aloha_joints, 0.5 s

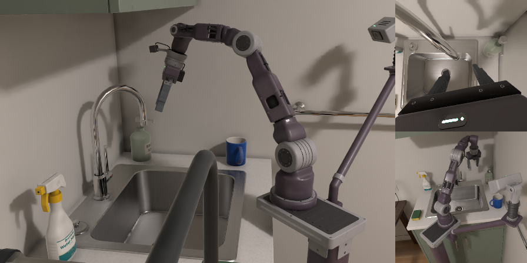R joints 2 32 32 60 -4 75 -35, 594 140 1181, 18 31 -94, 86 -52 0, 67. Camera -534 775 1520, 78 -54 -32, -58 -82 -2
[0.038, 0.551, 0.557, 1.052, -0.073, 1.309, -0.613, 0.61]

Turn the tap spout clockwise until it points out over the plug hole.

[-0.083, 0.653, 0.631, 0.908, -0.176, 1.300, -0.823, 0.22]
